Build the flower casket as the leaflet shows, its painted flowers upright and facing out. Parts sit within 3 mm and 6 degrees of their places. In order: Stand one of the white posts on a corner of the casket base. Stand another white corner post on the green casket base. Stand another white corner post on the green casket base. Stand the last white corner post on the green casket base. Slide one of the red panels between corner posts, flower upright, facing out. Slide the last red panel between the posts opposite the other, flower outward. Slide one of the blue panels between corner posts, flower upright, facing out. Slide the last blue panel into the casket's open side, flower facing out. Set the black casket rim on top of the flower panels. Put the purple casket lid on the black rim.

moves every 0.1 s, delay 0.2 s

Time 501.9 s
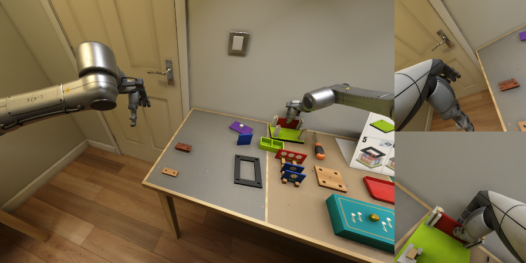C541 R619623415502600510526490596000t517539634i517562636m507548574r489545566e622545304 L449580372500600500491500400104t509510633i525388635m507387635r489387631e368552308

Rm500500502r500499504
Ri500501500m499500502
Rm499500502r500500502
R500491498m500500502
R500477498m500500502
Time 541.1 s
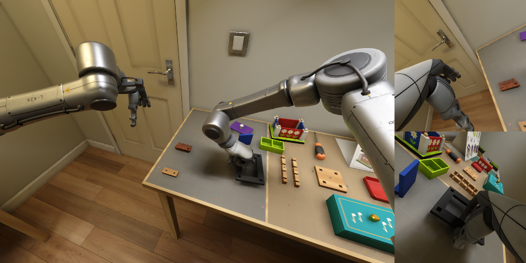C541 R543625352500600500597500478007t517535622i518569623m507547571r489545563e579530326 L450581372500600500491500400104t509510633i525388635m507387635r489387631e369553308

R518462510500489500500t501513495r499501498
R528478516499483500500t501513495
R535492520499479500500t501513495r500501499
R538499522500477499500t501513495
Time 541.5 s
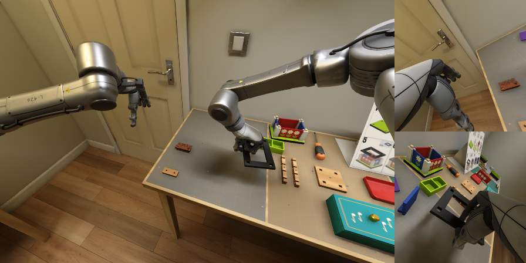C541 R552612357500600499600500497007t517535622i518569623m507548568r489546560e587519321 L450581372500600500491500400104t509510633i525388635m507387635r489387631e369553308

R538500523501476499500t501513495e525493487
R538500523501476500500t501513495e525494486
R538499522501477500500t501513495
R538499522501477500500t501513495i503486494
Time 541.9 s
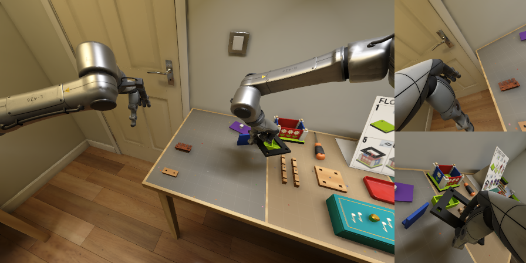C541 R568612367500600499595500532007t517535622i518569623m507548568r489546560e598515314 L450580372500600500491500400104t509510633i525388635m507387635r489387631e369552308

R539500522501476500500t500513495
R539500522501476500500t500513495
R538499522501477500500t500513495
R538499523501477500500t500513495i501486494
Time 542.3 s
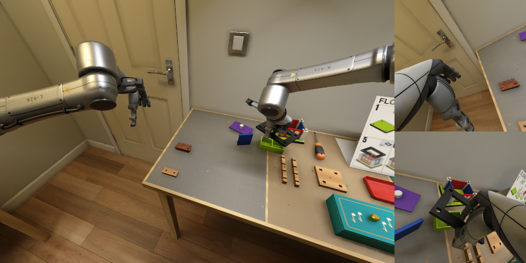C541 R584612377500600499578501563007t517535622i519569623m507548568r489546560e611515306 L449580372500600500491500400104t509510633i525388635m507387635r489387631e369552308

R538499523501476500500t500513495
R538500523501476501500t501513496
R538500523501476501500t501514496
R538501522502477501500t501514496
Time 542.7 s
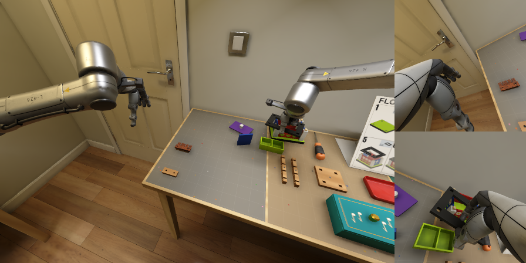C541 R598612385500600498555501584007t517535622i518569623m507548568r489546560e622519298 L449580372500600500491500400104t509510633i525388635m507387635r489387631e369552308

R536502521502479501500t501514495
R527508515502484500500t501514495
R515514509502490500500t501514495
R506511504t501514495
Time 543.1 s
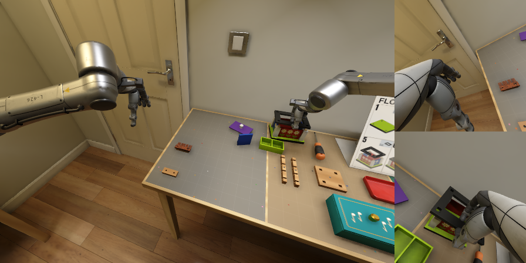C541 R613614394500600499527501596007t517535622i518569623m507548568r489546560e629527293 L449580372500600500491500400104t509510633i525388635m507387635r489387631e368553308

Rt500514495
R499499499t500514495
Rt500514495
Rt500514495
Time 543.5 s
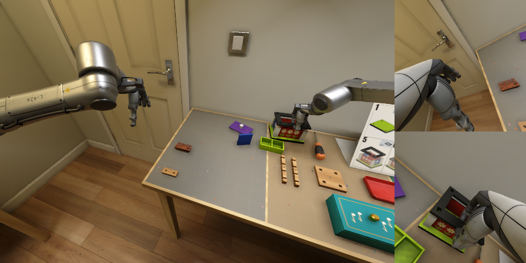C541 R615617395500600500524500597007t517535622i518569623m507548568r489546560e629531293 L449580372500600500491500400104t509510633i525388635m507387635r489387631e368552308

Rt500514495
R498499499t500514495
Rt500514495
Rt500514495
Rt500514495
Rt500514495
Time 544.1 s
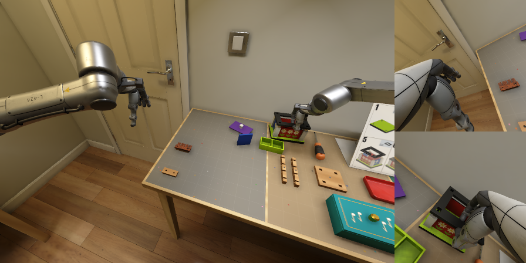C541 R614617395500600500524500597007t517535622i518569623m507548568r489546560e629530294 L449580372500600500491500400104t509510633i525388635m507387635r489387631e368552308

Rt500514495
R499499498t500514495
R499500497t500514495
R500502497501501499500t500514495e496499505
R500504498t500514495
R499505499t500514495
R499506499t500514495
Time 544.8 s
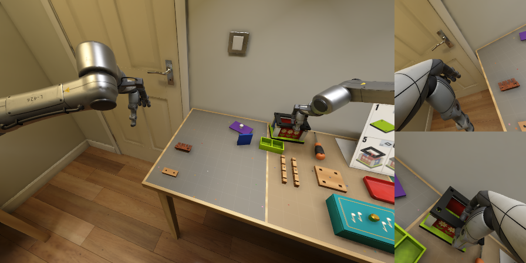C541 R614618395501600501525499597007t517535622i518569623m507548568r489546560e629530294 L449580372500600500491500400104t509510633i525388635m507387635r489387631e368552308

R499504499t500514495
Rt500514495
Rt500514495
Rt500514495
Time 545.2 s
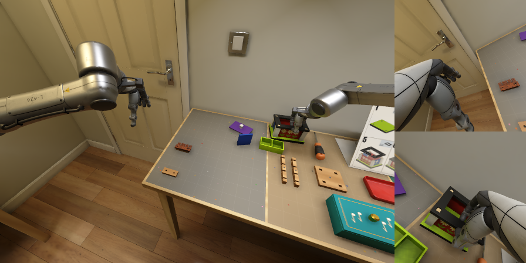C541 R614621395501600501525499597007t517535622i518569623m507548568r489546560e628531295 L449580372500600500491500400104t509510633i525388635m507387635r489387631e368553308

Rt500514495
Rt500507498i501493498
Rt500500501i500499500
Rt500499500i500501500
hold
Rt500499499i500501499
Ri500501500
Rt499495500i499505500m500500501r500500501
Rt499492500i499507500m500499506r500498505
Ri499505500m500498508r500499506
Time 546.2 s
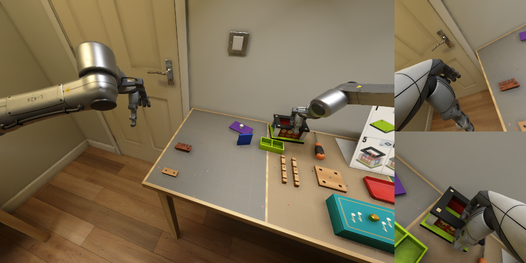C541 R614621395501600501525499597013t517532622i518572623m507548568r489546560e629531295 L449580372500600500491500400104t509510633i525388635m507387635r489387631e368553308

Ri500501500m500499508r500499506
R500492499m500500505r500499506
R500479499m500501503
R493468501500501500500m500500502r500499503
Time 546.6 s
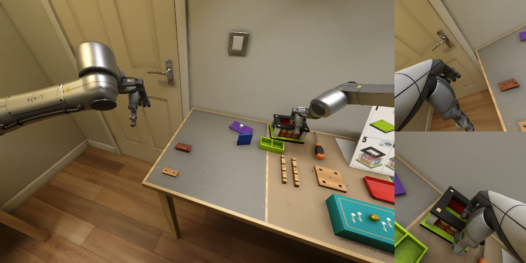C541 R614619395501600501525499597021t516525622i517576623m507547578r489544569e629530294 L449580372500600500491500400104t509510633i525388635m507387635r489387631e368553308

R481463505499504500500i500500501
R468471510499508500500m500500501
R457485515500511500500
R452496518500512500500e460492534
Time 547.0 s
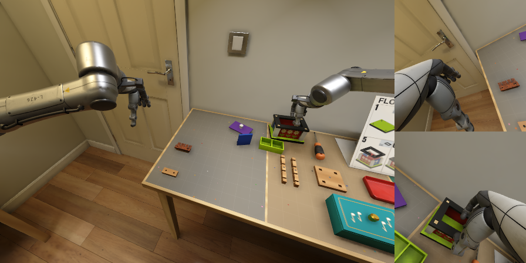C541 R605606399500600500533500594021t515525622i517577624m507547580r489543571e625524296 L449580372500600500491500400104t509510633i525388635m507387635r489387631e368553309

R451499518500512500500
R451499517500513500500
R451498517500513499500
R451499517500512499500
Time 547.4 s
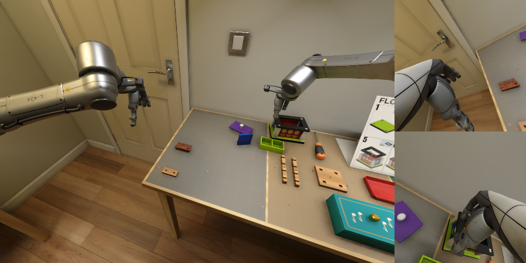C541 R584606407500600500550500586021t515525622i517576624m507547580r489543571e609520310 L449580372500600500491500400104t509510633i525388635m507387635r489387631e369552308

R452500517500512500500
R457507515500511500500
R465518512500509500500
R478528507501506500500
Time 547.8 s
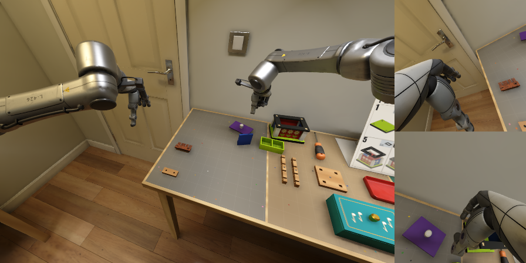C541 R566607414500600499563501577021t515525622i517576624m507547580r489543571e589524321 L450580372500600500491500400104t509510633i525388635m507387635r489387631e369552308

R492534502
R500534499
R501530498
R501520498
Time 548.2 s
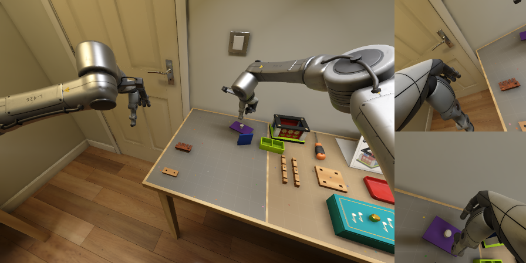C541 R560621416500600500567500574021t515525622i517576624m507547580r489543571e581534326 L450580372500600500491500400104t509510633i525388635m507387635r489387631e369552308

R500508499
hold
R501499498500500500500
R501499498
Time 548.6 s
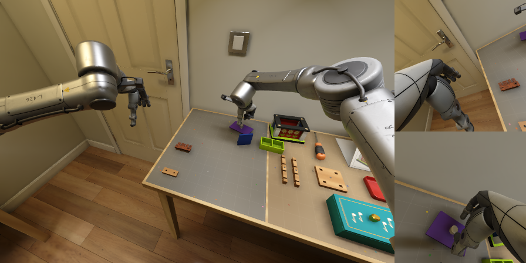C541 R561626416500600500567500574021t515525622i517576624m507547580r489543571e580537326 L450580372500600500491500400104t509510633i525388635m507387635r489387631e369552308

R501503499
R502512499
R503518498
R503519498
R502514498
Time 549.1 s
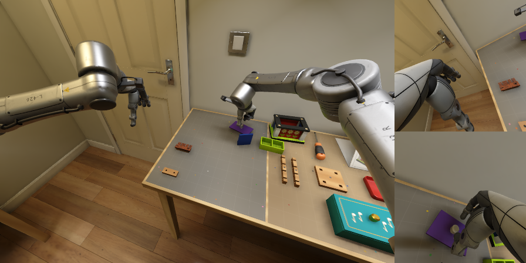C541 R561631416500600500567500574021t515525622i517576624m507547580r489543571e579541327 L450580372500600500491500400104t509510633i525388635m507387635r489387631e369552308

R500506498
R500501498
hold
hold
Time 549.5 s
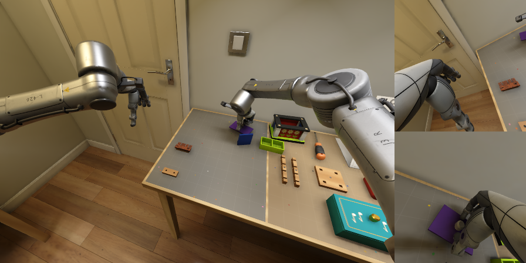C541 R561635416500600500567500574021t515525622i517576624m507547580r489543571e579543327 L450580372500600500491500400104t509510633i525388635m507387635r489387631e369552308

hold
hold
R502499498
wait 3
Rt500503501i500496500
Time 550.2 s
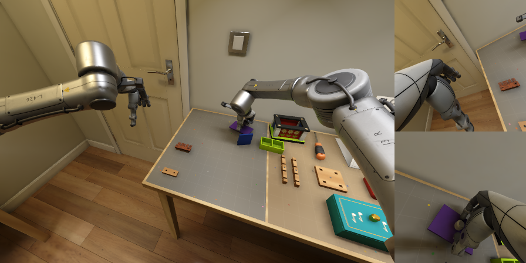C541 R561635416500600500567500574021t515525622i517576624m507547580r489543571e579543327 L450580372500600500491500400104t509510633i525388635m507387635r489387631e369552308

Rt501505501i501495500
Rt501505500i501495500
Rt501505500i501495500
Rt501505500i500495500
Rt501505500i500495500
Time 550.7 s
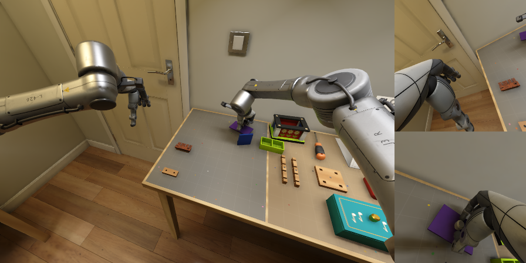C541 R562635416500600500567500574012t516530622i518570624m507547580r489543571e579543327 L450580372500600500491500400104t509510633i525388635m507387635r489387631e369552308

Rt501505500i500495500
Rt500501499i500499499
Rt500504498i501496497m500500499r500500499
Rt501508497i502492496m500500497r500500497
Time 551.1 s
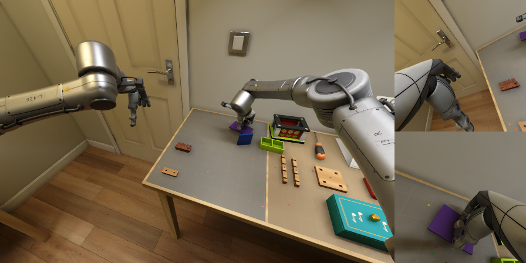C541 R561635416500600500567500574007t517534623i518567624m507547580r489543571e579543327 L450580372500600500491500400104t509510633i525388635m507387635r489387631e369552308

Rt501510497i502490496m500500496
Rt500509498r500500497
R501491499t501509498m500500497r500500497
R501477499t501509497m500500497r500500497
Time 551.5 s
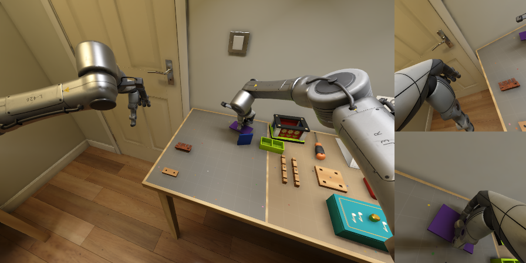C541 R562635416500600500567500574005t517535622i519566623m507547576r489543568e579543327 L450580372500600500491500400104t509510633i525388635m507387635r489387631e369552308

R501462498t501509497m500500497r500500497
R501450498t501509497m500500497r500501497
R507449497500498500500e509470493
R520456496500495500500t501509497m500500497r500501498
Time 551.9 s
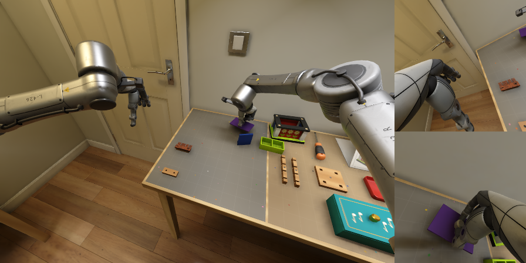C541 R562621416500600500567500574005t517535622i519566623m507547572r489544564e582534325 L449580371500600500491500400104t509510633i525388635m507387635r489387631e369552308

R535470493499491500500
R547486491499489500500t501509497m500501497r500501498
R553497490500488501500
R554500489500487501500
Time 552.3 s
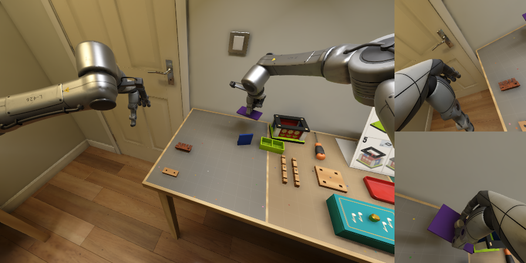C541 R575608413501600500558500581005t517535622i519566623m507547569r489545561e595524319 L450580372500600500491500400104t509510633i525388635m507387635r489387631e369552308

R553499489500486500500t501509498m500501499r500501499
R553499489500487500500
R553500489500487501500
R553500489500487501500
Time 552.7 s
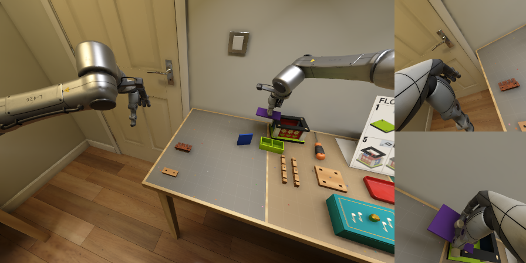C541 R598608409501600500541500591006t517535622i519566623m507549567r489546560e614526308 L449580372500600500491500400104t509510633i525388635m507387635r489387631e368552308

R545504491500489500500
R530512494501493500500
R515513496501496500500
R505506497
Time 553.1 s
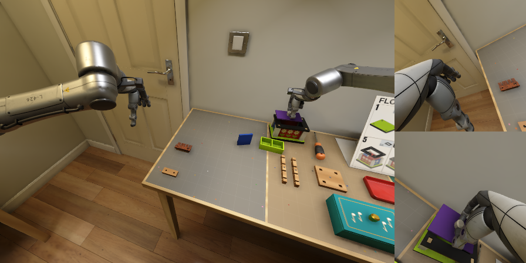C541 R615610406500600499527500596006t517535622i519566623m507549567r489546560e625533299 L449580372500600500491500400104t509510633i525388635m507387635r489387631e368552308

hold
hold
R499499499
hold
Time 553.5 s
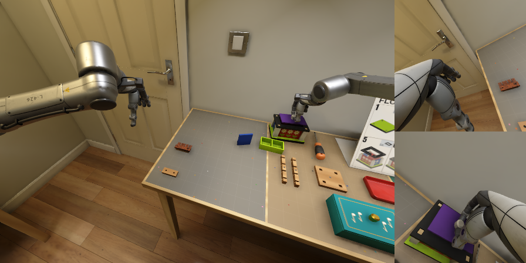C541 R618612405500600500525500597006t517535622i519566623m507549567r489546560e626535298 L449580372500600500491500400104t509510633i525388635m507387635r489387631e368552308

R499501499500502500500
R499504499
R499507499
R499507499501501499500
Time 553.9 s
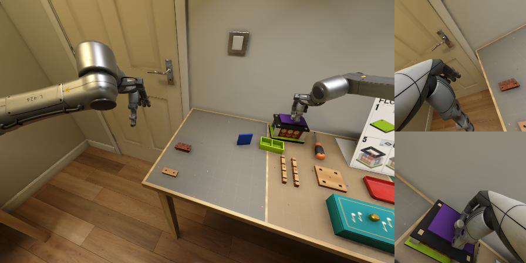C541 R617614405500600500526500597006t517535622i519566623m507549567r489546560e626535299 L449580372500600500491500400104t509510633i525388635m507387635r489387631e368552308

hold
R499499499500500500500
hold
hold
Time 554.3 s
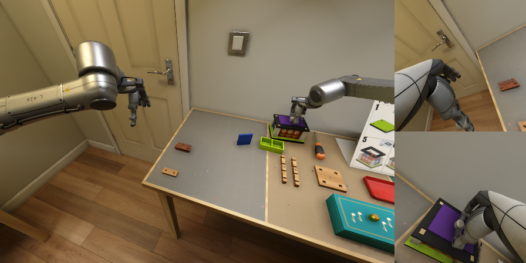C541 R617616405501600500527500596006t517535622i519566623m507549567r489546560e625536299 L449580372500600500491500400104t509510633i525388635m507387635r489387631e368552308

hold
hold
hold
R499498499
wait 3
Rt501505498i501496498
Rt500500499i500499500
Rt500499500i500501500
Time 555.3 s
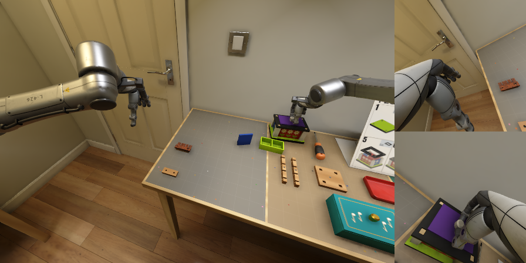C541 R617616405501600500527500596006t517535622i519566623m507549567r489546560e625536299 L449580372500600500491500400104t509510633i525388635m507387635r489387631e368552308

R499499498
Rt500499500e496499504
Ri500501500
Rt499495500i499505500m500500501r500500501
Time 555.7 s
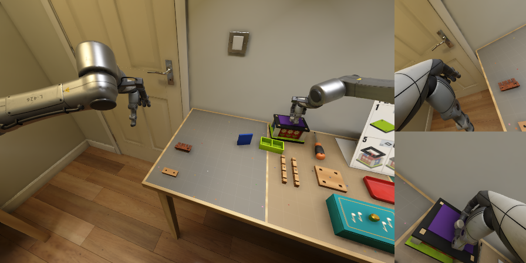C541 R617616405500600500527499596009t517534622i519568624m507549567r489546560e625535300 L449580372500600500491500400104t509510633i525388635m507387635r489387631e368552308

Rt499492500i499509500m500499506r500498505
Ri499507500r500499506
Rm500500506r500499506
Rm500500506r500499506
